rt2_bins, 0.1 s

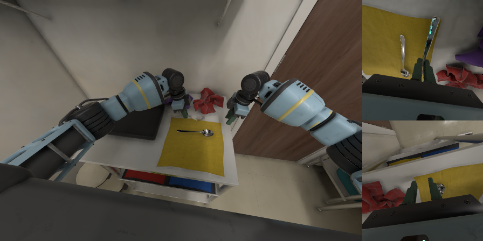R 590 -161 75, 0 15 -99, -100 1 0, 29. L 599 50 63, 0 -27 -96, 100 -7 2, 6. Base. Head 8 50. Camera 177 11 518, 64 9 -76, 15 -99 0

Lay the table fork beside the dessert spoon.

0 129 127 128 128 128 128 187 119 120 126 126 128 126 246 128 128 128 128 128
